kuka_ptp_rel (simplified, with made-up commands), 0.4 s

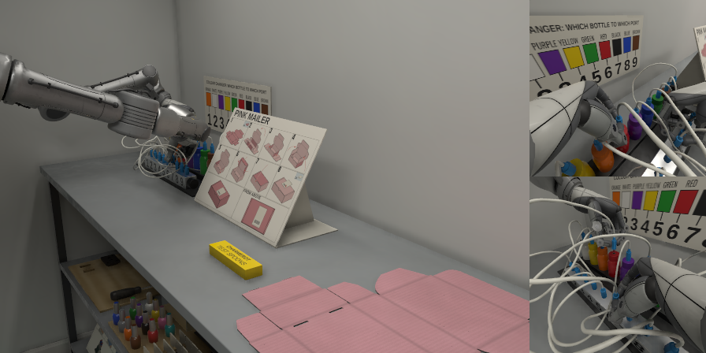R joints 69 16 -73 47 -80 31 -166, 722 161 923, -22 50 -84, 91 40 0, 1, tips 18 39 123, 19 63 125, 7 47 76, -11 44 67. L joints 54 32 -14 55 75 -71 -8, 812 250 979, -17 -48 -86, -91 40 -5, 0, tips 18 -39 123, 19 -63 124, 7 -47 73, -11 -45 65. Torso joints 789. Base. Camera 23 -1445 1361, 53 80 -28, 83 -55 -1

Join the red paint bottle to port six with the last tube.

R: PTP_REL {A1 -0.94, A2 -0.76, A3 0.60, A4 -1.37, A5 0.66, A6 -0.04, A7 -1.94}
R: GRIP(0.0)
R: SET_middle({middle_x 0.0, middle_y -0.1, middle_z 1.0})
R: SET_ring({ring_x 0.0, ring_y 0.0, ring_z 1.1})
L: PTP_REL {A1 -0.23, A2 -0.50, A3 0.20, A4 -1.27, A5 0.34, A6 0.81, A7 -1.82}
L: GRIP(0.0)
